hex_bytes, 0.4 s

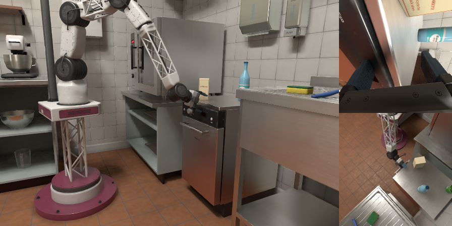R 204 225 1402, 83 38 40, 34 -93 16, 94. Camera 951, 0 20 98, 100 -1 0

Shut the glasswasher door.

804819839800800800000
